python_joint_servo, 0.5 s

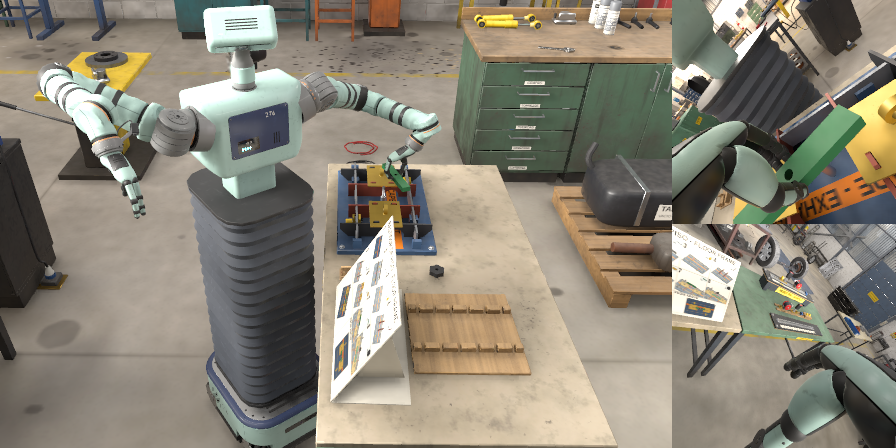R joints 73 147 -63 134 135 -61 26, 256 -428 436, 0 0 -100, 100 0 0, 81, tips 13 -10 103, 18 89 104, 3 90 105. L joints -39 57 31 109 147 -133 -67, 112 484 138, 1 1 -100, 32 95 1, 21, tips 14 -23 105, 18 -57 105, 3 -57 105. Torso joints 399. Base. Camera 1434 -708 1151, -67 48 -57, 58 82 0
right.servo_j([1.267, 2.561, -1.101, 2.334, 2.359, -1.072, 0.449])
right.gripper.move(0.081)
right.move_thumb(0.013, -0.010, 0.103)
right.move_index(0.018, 0.089, 0.104)
right.move_middle(0.003, 0.090, 0.105)
left.servo_j([-0.681, 0.998, 0.541, 1.896, 2.573, -2.320, -1.162])
left.gripper.move(0.021)
left.move_thumb(0.014, -0.023, 0.105)
left.move_index(0.018, -0.057, 0.105)
left.move_middle(0.003, -0.057, 0.105)
torso.move(0.399)
base.move(0.000, 0.000, 0.000)

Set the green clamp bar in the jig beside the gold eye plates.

right.servo_j([1.269, 2.562, -1.100, 2.332, 2.363, -1.075, 0.447])
left.servo_j([-0.729, 1.021, 0.467, 2.028, 2.543, -2.354, -1.273])
left.gripper.move(0.007)
left.move_thumb(0.017, -0.061, 0.086)
left.move_index(0.017, -0.030, 0.094)
left.move_middle(0.004, -0.043, 0.099)
